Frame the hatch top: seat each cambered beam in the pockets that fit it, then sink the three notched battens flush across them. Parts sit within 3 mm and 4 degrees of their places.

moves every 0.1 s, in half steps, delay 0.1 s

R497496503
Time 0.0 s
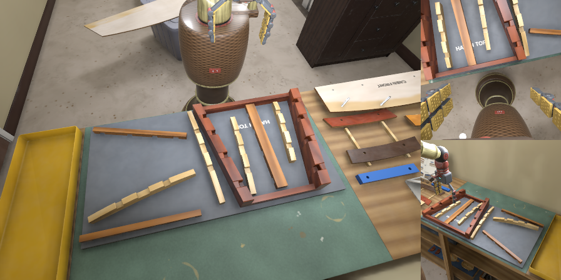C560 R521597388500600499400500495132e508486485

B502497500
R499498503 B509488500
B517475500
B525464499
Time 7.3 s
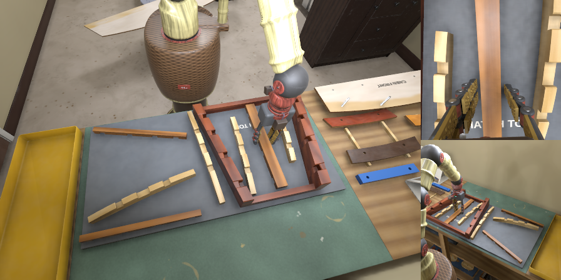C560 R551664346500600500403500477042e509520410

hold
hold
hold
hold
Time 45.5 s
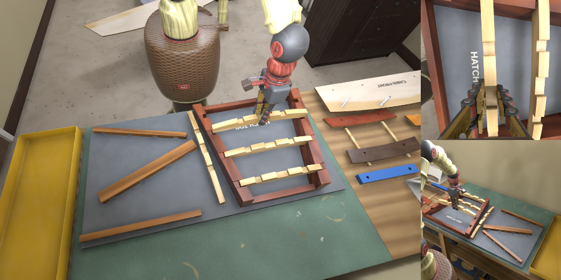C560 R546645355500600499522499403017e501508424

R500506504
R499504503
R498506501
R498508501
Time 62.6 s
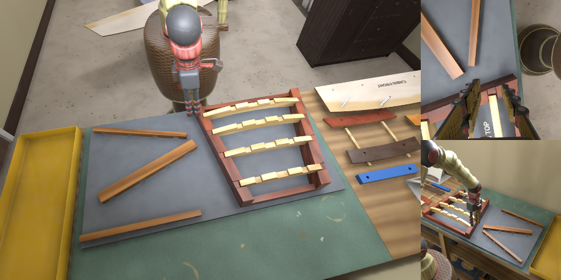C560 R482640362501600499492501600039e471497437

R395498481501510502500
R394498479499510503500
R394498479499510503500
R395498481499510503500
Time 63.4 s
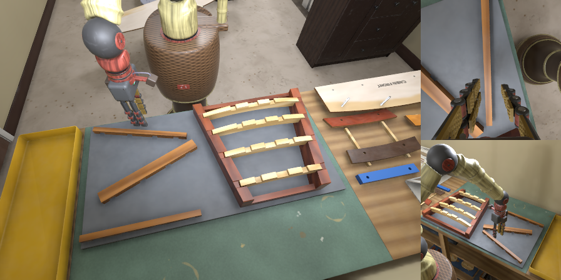C560 R442643353501600499505501600039e457501429

R482512499499502503500
hold
hold
hold
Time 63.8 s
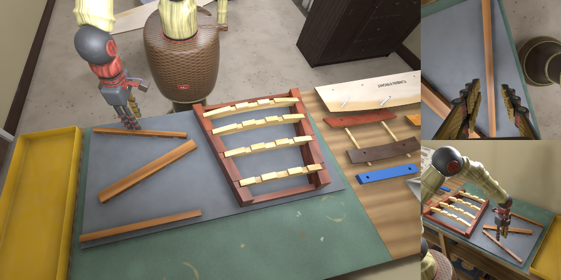C560 R438646353500600499507501600039e455502427

hold
R500498500
hold
R503498501
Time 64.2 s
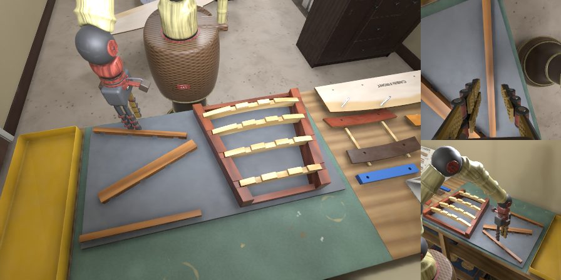C560 R438646352500600499506501600039e455503427

hold
R501498502
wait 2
R499500503
R499506503
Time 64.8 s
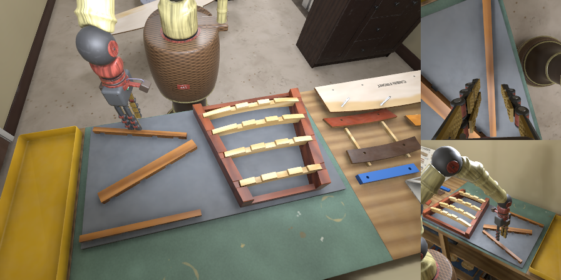C560 R439646352500600499506501600039e455503426

R498518501
R498532501
R498544501
R500550500
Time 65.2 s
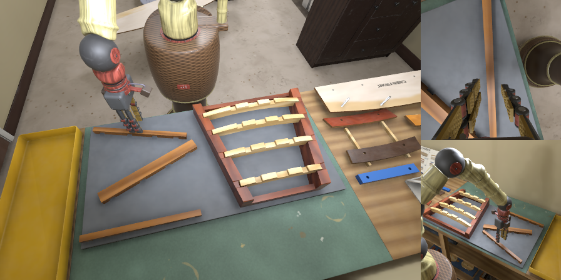C560 R438652352500600499506501600039e454505424

R501548502
R502542504498498501469
R501530502
R501516502
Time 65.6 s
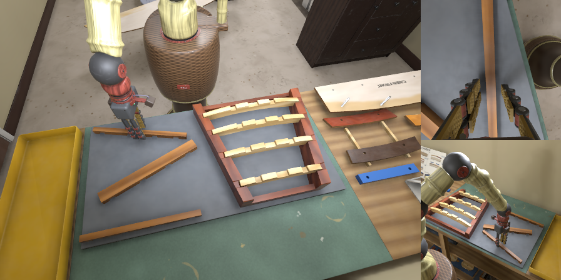C560 R438662352500600499506501600039e453510418

R501506502
hold
hold
hold
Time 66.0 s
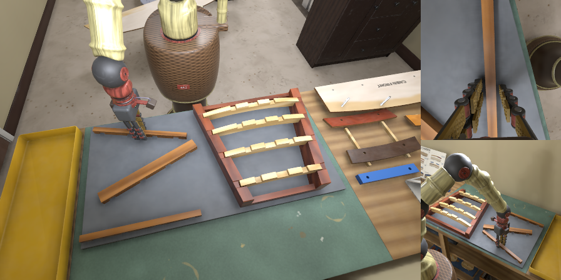C560 R438664352500600499506501600027e452511416

hold
hold
R499480503
R501462502
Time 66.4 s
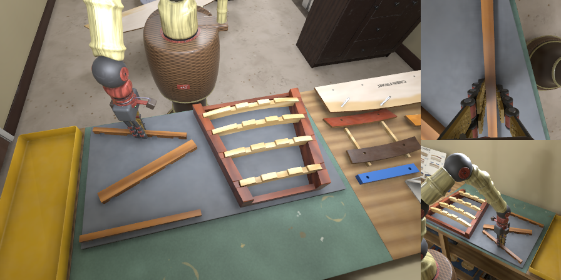C560 R438664352500600499506501600017e452511416

R509434501500496500500
R522416502502488499500
R538406497501478502500
R554414495501470502500
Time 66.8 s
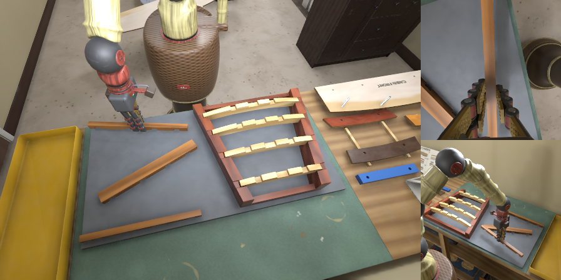C560 R441650352500600499500501600017e455505423

R564434493502464499500
R566460492502462499500
R565480490502462499500
R564492493501462497500
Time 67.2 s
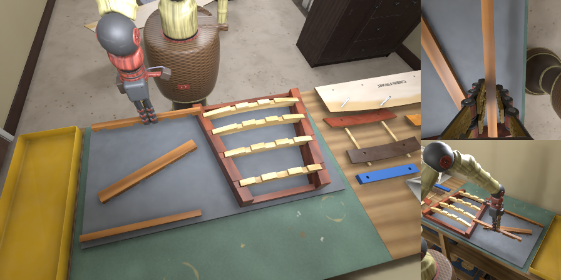C560 R455638350499600499474501596017e462500430

R565498495499460498500
R564498493499460498500
R564496493499462498500
R564496493499464498500
